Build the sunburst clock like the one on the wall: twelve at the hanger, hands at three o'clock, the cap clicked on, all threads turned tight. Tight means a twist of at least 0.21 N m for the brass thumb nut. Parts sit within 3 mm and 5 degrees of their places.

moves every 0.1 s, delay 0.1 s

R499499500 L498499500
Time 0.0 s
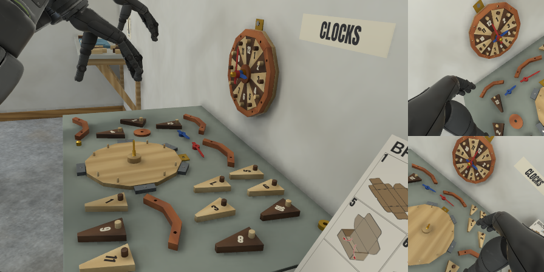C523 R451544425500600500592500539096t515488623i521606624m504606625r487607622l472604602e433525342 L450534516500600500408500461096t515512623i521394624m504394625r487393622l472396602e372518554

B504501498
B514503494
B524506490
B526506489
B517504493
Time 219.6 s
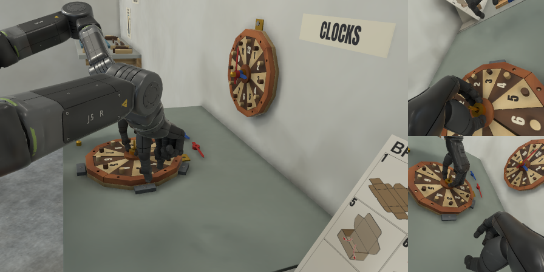C523 R480585398500600500531500595023t515520625i515573625m507543574r490540566l479539560e437538307 L457603458500600501415499553021t516471624i524437625m506435625r490459558l479460552e399526534

L501498501499531499500t499490497i499504499m500506498r500499499l500499499
L501498501499531499500t499488497i499505499l500499499e499533512
L501498501499535500500t499486496m500507497r500499499e503554512
L501498501499538500500t498484496m500506498r499499499e507561505
L501499501500543500500i499506498
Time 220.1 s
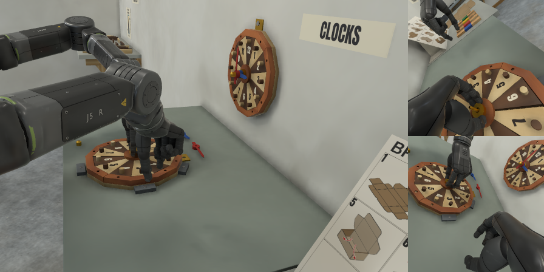C523 R480585398500600500531500595023t515520625i515573625m507543574r490540566l479539560e437537307 L457603459500600501451500587021t516473624i524437626m506436625r490458556l478459551e399537538

L501498501500550500500t498485496
L501498500500555500500m500507497
L501498500499558500500
L501498499500556500500e534506459
L500498499500548500500
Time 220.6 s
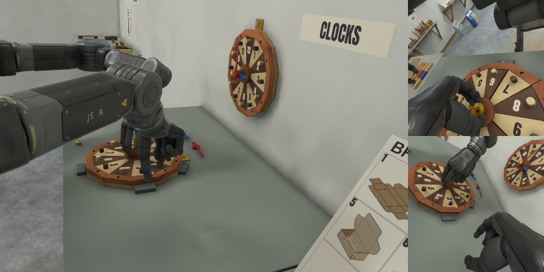C523 R480585398500600500531500595023t515520625i515573625m507543574r490540566l479539560e437537307 L457603459500600500542500591021t516472624i524436626m507435625r489457556l478459551e409553529

L500498499500535500500e521493470
L500498499500518501500
Lt496486496
hold
hold
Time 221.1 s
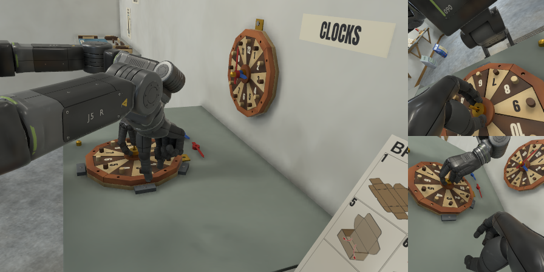C523 R480585398500600500531500595023t515520625i515573625m507543574r490540566l479539560e437537307 L457603459499600500575501567021t517471624i524436626m507435625r489457556l478459551e417552518

Lt497491498i500504499m500504499
L500498499500499499500t500499500i500501500m500501500
Lt500501500i500499500m500499500
L499498500500499500500t500502500i499498500m500499500
L499498501t499502500i499498500m500498500
L499499501501498500500t499502500i500498500m500497500
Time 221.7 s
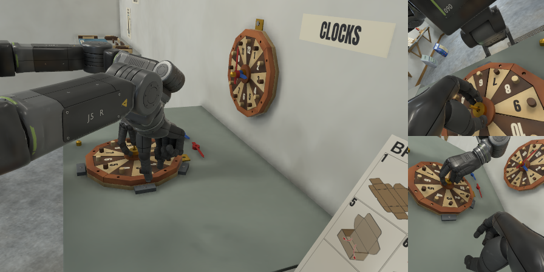C523 R480585398500600500531500595023t515520625i515573625m507543574r490540566l479539560e437537307 L458603459500600499574500567025t517473625i524434626m507433626r489457556l478459551e417552518

L499499501500489500500t499505500i500494500m500495500r500501502l500501501
L498499501500476500500t499504499i500494499r500501504l500501503e488499519
L498499502500461500500i500497499r501503505l501503504
L498499502500449500500t499500500r500501506l501501505e472494537
L499499501500443500500i500501500m499500499r500500504
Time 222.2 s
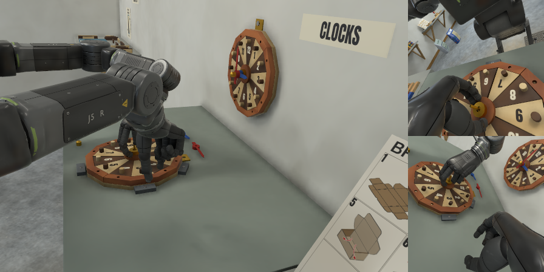C523 R480585398500600500531500595023t515520625i515573625m507543574r490540566l479539560e437537307 L458603459500600500551500586035t516478624i524428625m507428626r490459559l478460554e413552525

L499499501500443500500r500499503l501500503
L499498500500449499500r500500502l500500502e474474523
L498499500499455499500r500500502l500500502e481465513
L499499500500459499500
L498499500499462500500r500500501
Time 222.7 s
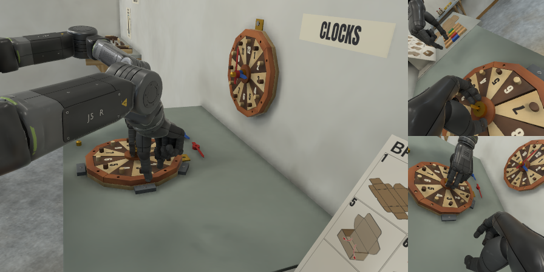C523 R480585398500600500531500595023t515520625i515573625m507543574r490540566l479539560e437537307 L458603459500600501464499593034t515478625i524429625m506428625r490459565l478461558e399542538

L498498500499464500500e497484498
L498499500500465500500e500505501
L499499501500462500500
L500499501500458500500
L501498500500456499500
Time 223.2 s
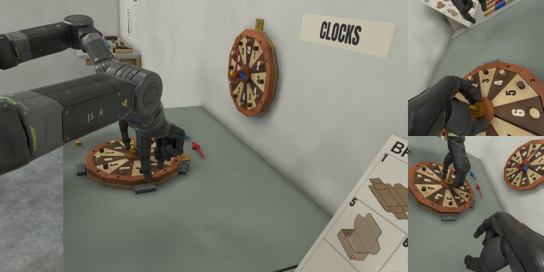C523 R480585398500600500531500595023t515520625i515573625m507543574r490540566l479539560e437537307 L457603459499600501416499554034t515478625i524429625m506428625r490459566l478461559e398536539

L500499499500450499500
L500499500500445500500
L500499500500441500500e537500457
L499499501501441500500
L499499501501442500500e531504455
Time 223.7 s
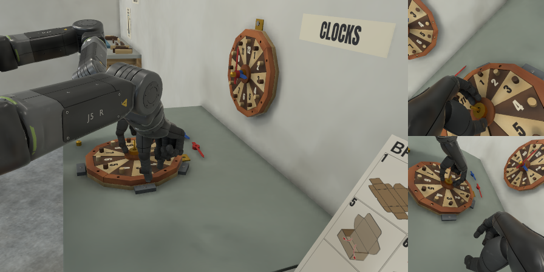C523 R480585398500600500531500595023t515520625i515573625m507543574r490540566l479539560e437537307 L458603459500600499402500480034t515478625i524429625m506428625r490459566l478461559e411538526

L498499501501443500500e526497454
L498499500501451501500e519485457
L498499500501462501500e511477466
L499499501500478500500
hold
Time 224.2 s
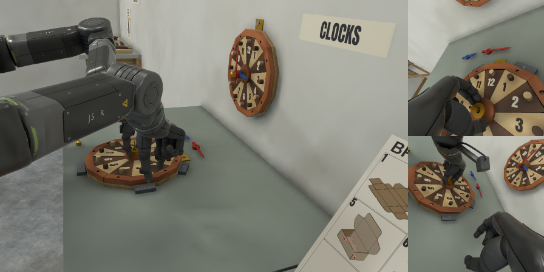C523 R480585398500600500531500595023t515520625i515573625m507543574r490540566l479539560e437537307 L458603459500600500462500408034t515478625i524429625m506428625r490459566l478461559e422534506

L498499501
hold
Lt500499500
L499499500500501500500t500495500i500504500m501504500
L499499500500502500500
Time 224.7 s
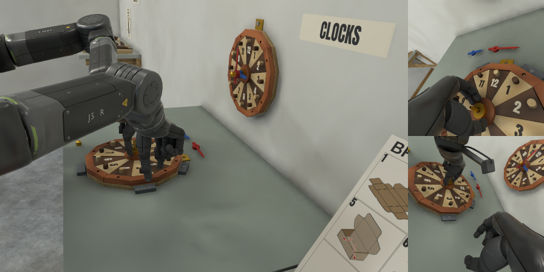C523 R480585399500600500531500595023t515520625i515573625m507543574r490540566l479539560e437537307 L457603459500600500468500405034t515477625i524429625m506428625r490459566l478461559e422533505

L498499500t499495500i500504500m500504500
L498499500t499500499i500504500m500504500
L498499500500507500500i500504500m500504500
L499499500500518500500i500505500m500504500
L499499500500533500500t500497500i500501500m500501500e490491518
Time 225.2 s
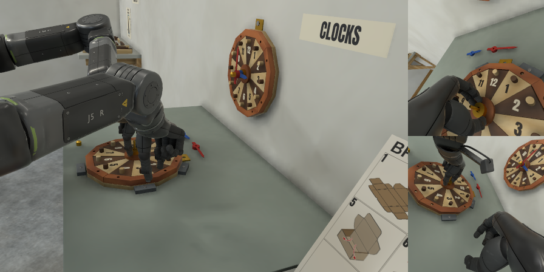C523 R480585398500600500531500595023t515520625i515573625m507543574r490540566l479539560e437537307 L457603459500600500464500407026t515474624i524434625m506434625r490459566l478461559e422532505

L499499500499547500500t501491499i499503499m500502499r500500499l501500499
L498499500499555500500t501486497i499505498m500504498r500500497l501500497e476490538
L498499500500557500500t501486497i499507498m500506498
L499499500500558500500i499508498m500507498r500500497e469497543
L499499500500559500500r500500497l501500498
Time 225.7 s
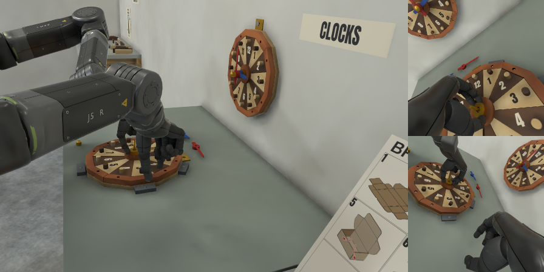C523 R480585398500600500531500595023t515520625i515573625m507543574r490540566l479539560e437537307 L457603459500600500409500458022t515472624i524434625m506435625r490459563l479461557e413528520

L499498500499555500500l501499498e468502535
L498499500499550500500r500500497l500499498e475495523
L498499500499545500500l500500498e482488512
L498499500499539500500r500499497l500500498
L498499500499535500500
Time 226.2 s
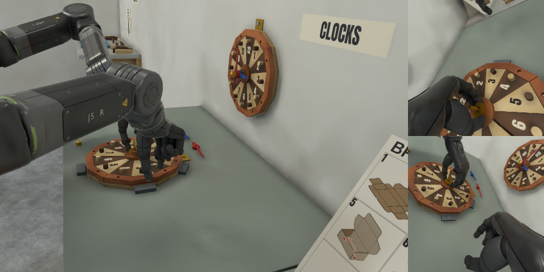C523 R480585398500600500531500595023t515520625i515573625m507543574r490540566l479539560e437537307 L457603459499600501411499545022t515472624i524435625m506435625r490460559l479460554e399526534

L499498500500532499500e498514507
L499499499500533499500r500499498l500499499e501535511
L499499499500536500500e504554511
L499499500499540500500e508560504
L498498500499543500500t501485496r499499499l500499499e513553494
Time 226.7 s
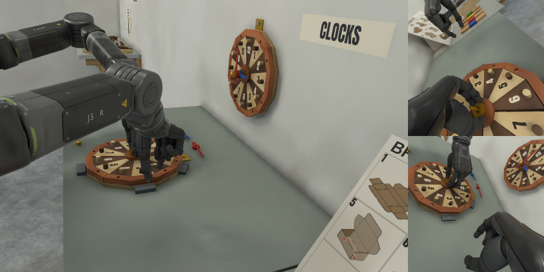C523 R480585398500600500531500595023t515520625i515573625m507543574r490540566l479539560e437538307 L457603459500600501451499587022t515473624i524436625m506436625r490458557l479459552e399537538

L498499500500550500500
L498499500500555500500
L499498500500559500500e533510463
L499498500499555499500
L499498500500548499500
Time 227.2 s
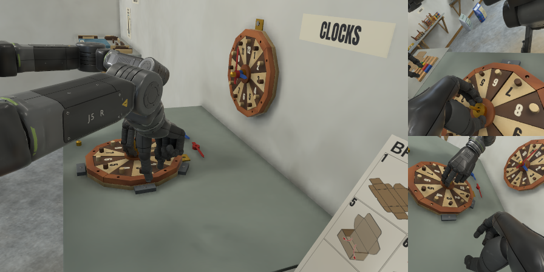C523 R480585398500600500531500595023t515520625i515573625m507543574r490540566l479539560e437537307 L457603459500600500533500594022t515472624i524435625m506436625r490457556l478458551e409555529

L498498500500534500500e519497472
L499498500501519500500
Lt499486496m500505498
hold
hold
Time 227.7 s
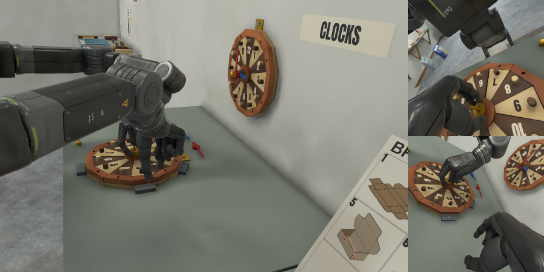C523 R480585398500600500531500595023t515520624i515573625m507543574r490540566l479539560e437537307 L457603459499600499575501566022t516473624i524435625m506436625r490457556l478458551e417554518

L499498501501499499500t499488496i499506498m500504498
L499498501500498499500t500495499i500502499m500502499
Lt500501500i500499500m500499500
L499498501500499500500i500499500
L499498502t500502500i500498500m500498500
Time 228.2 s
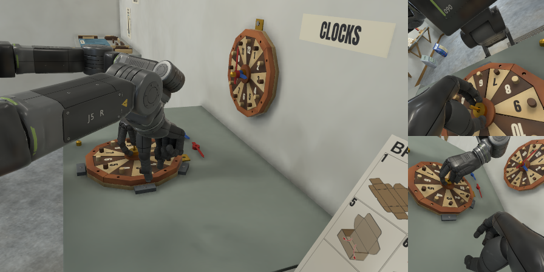C523 R480585398500600500531500595023t515520625i515573625m507543574r490540566l479539560e437537307 L457603459500600500574500567024t515473624i524434625m506435625r490457556l478458551e417554518

L499499502500498500500t500502500i500498500m500498500
L499500502500489500500t500504500i500496500m500495500
L499500502500477500500i499496500m500495500r500503503l500501501
L499499502500461500500t500502500r500502506l501502505e479499530
L499499501500449500500r500501505l500502504
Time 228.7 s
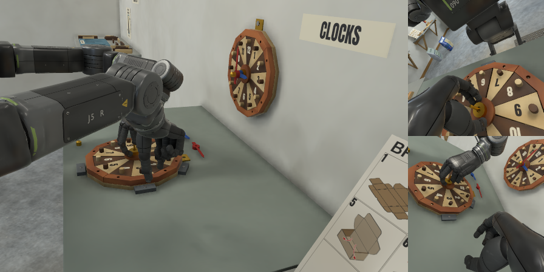C523 R480585398500600500531500595023t515520625i515573625m507543574r490540566l479539560e437537307 L458603459500600500567500574031t515477624i524431625m506431625r490457556l478458551e415555521

L498499501500443500500r500500503l501501506
L498499500500443499500r500500502e468486533
L499498500500448499500r500500502l501501504e473474525
L499498499499454499500r500500502l500500502
L499499500499458500500r500500502e487471509
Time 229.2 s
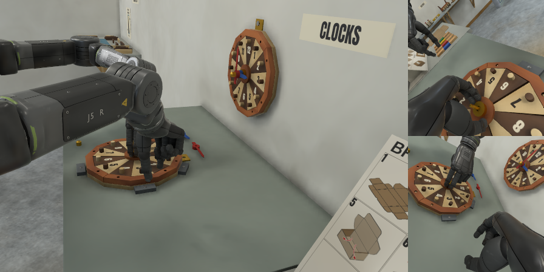C523 R480585399500600500531500595023t515520625i515573625m507543574r490540566l479539560e437537307 L458603459500600501478499598035t515478624i523429625m506428625r490460563l479461558e401549538

L498499500499460500500r500500502l500500501
L498499501500462500500r500500502e497485500
L498499500500462500500e501499499
L499500501500459500500
L500499500500456500500
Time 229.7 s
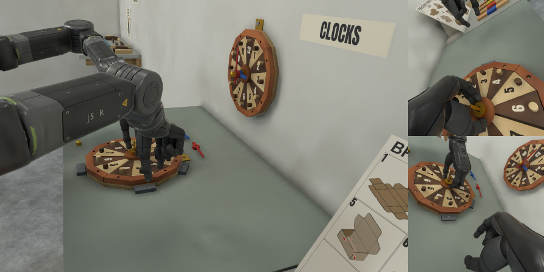C523 R480585398500600500531500595023t515520625i515573625m507543574r490540566l479539560e437537307 L457603459500600501421499562035t515478624i523429625m506428625r490460565l478461560e397540540

L500498500500452499500
L500499500500447499500
L499499500500444500500e534498464
L500499500500441500500
L500498501501441500500
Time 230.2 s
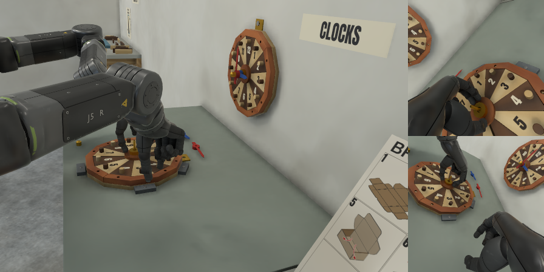C523 R480585398500600500531500595023t515520625i515573625m507543574r490540566l479539560e437537307 L457603459500600499402500482035t515478624i523429625m506428625r490460566l478461560e408541530

L499499500501441501500e531497451
L498500501501447501500e523480453
L498499501501455500500e515468458
L498498501501469500500e508474470
L498498501500484500500
